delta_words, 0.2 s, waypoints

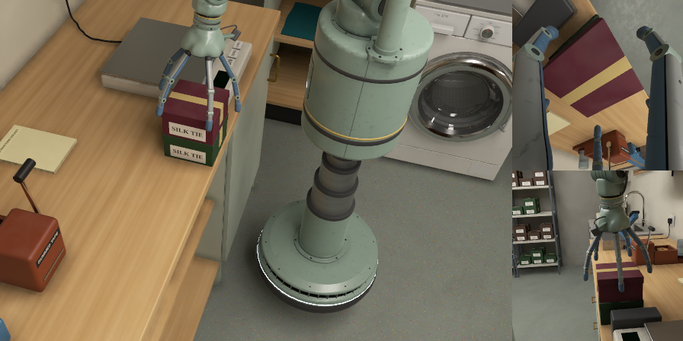R -80 864 1045, -11 98 -16, -25 -19 -95, 182, tips 0 -100 191, 95 -31 192, 59 81 192, -59 81 192, -95 -31 191. Camera 1014, 5 72 69, 100 -7 0

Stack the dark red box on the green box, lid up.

R up 46 tipaway 0t500499500i500500500m500500500r500500500l501500500
